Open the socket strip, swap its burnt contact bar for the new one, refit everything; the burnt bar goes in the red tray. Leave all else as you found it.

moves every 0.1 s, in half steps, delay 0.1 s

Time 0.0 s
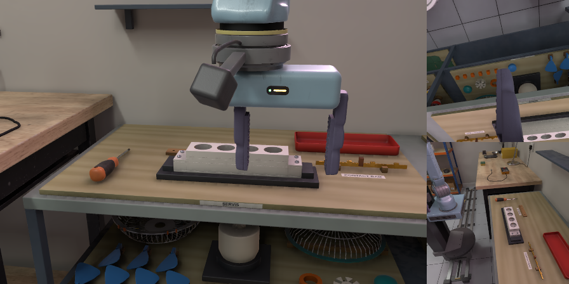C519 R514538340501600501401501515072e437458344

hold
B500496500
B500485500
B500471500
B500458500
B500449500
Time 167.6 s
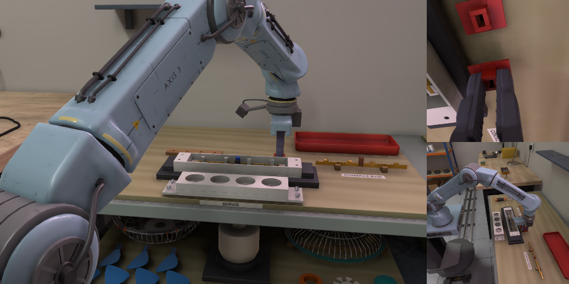C519 R542584470500600500515500599011e503504405

R500514500
hold
hold
hold
R500500500500500500510
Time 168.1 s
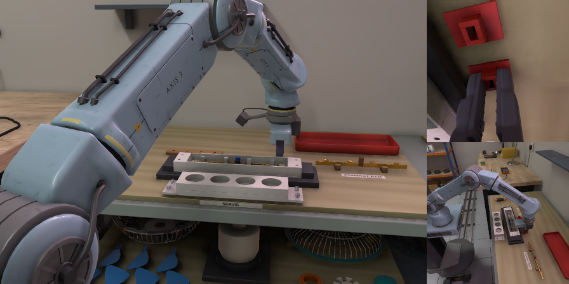C519 R542587470500600500515500599011e503505406

R500500500500500500508
hold
hold
hold
R501498503
R501484503
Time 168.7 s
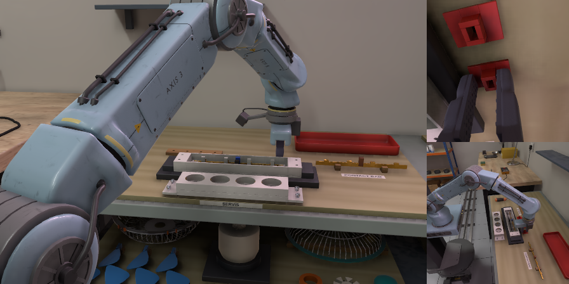C519 R542587470500600500515500599020e503505406

R498462499500504500500
R487450490500526500500
R472454476500560500500
R459468467500586500495
R453480461500596500500
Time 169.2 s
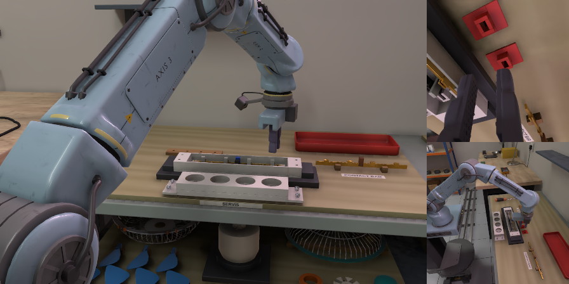C519 R536576466500600501553499585018e495495402

R453492461500596500500
R453496461500598500500
R453500461497596501500
R455500462499592502500e451472489
R460502465500576500500e458474484
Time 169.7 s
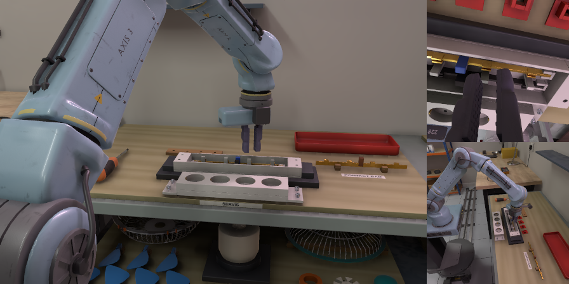C519 R523576455499600501599501511015e480485399

R463504469500552500500
R471504478500526500500
R487502487500510500500
hold
hold
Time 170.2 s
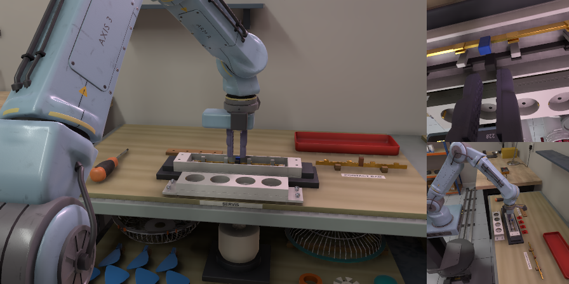C519 R518576450499600501599501485015e474482397

hold
R500510500
R499520502
R499522502
R499518502
R497512501
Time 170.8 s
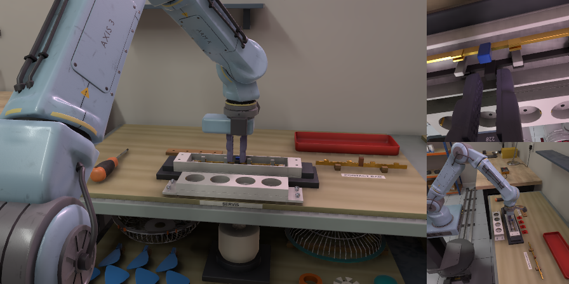C519 R517580450499600501599501485015e475484399

R497506501500500500485
hold
hold
hold
hold
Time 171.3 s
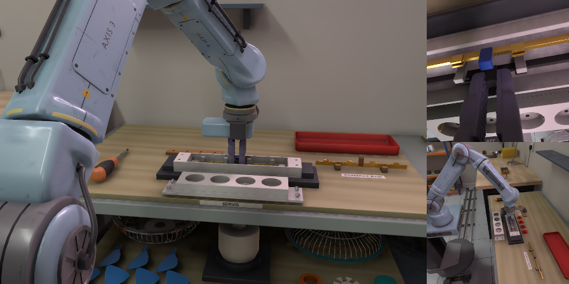C519 R517581451499600501599501485009e475484399

hold
R500496500
R500474500
R503448502
R522436513
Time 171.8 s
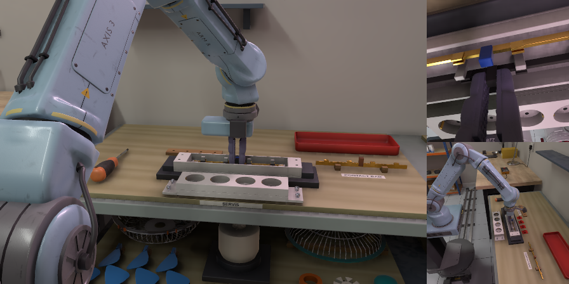C519 R517577451499600501599501485009e474482397

R547442530503502499500
R576468548515502498500
R599488564526502495500
R609500571534504494500
R611500575538504495500
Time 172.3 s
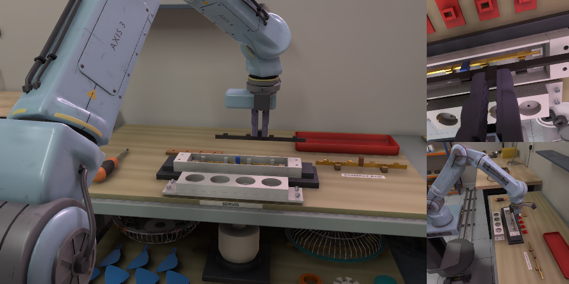C519 R536567463502599514599500483009e486488400

R610500572539504493500
R614500575540504491500
R612502574540504491500
R612506571540504491500
R608522569537504492500
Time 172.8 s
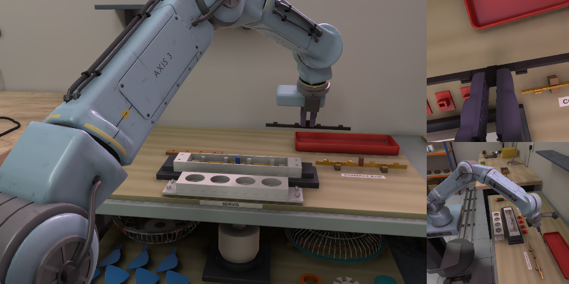C519 R566567482509588547598501480009e508505403

R596538562532502493500
R565548543521502496500
R536550521511502497500
R513532510
hold
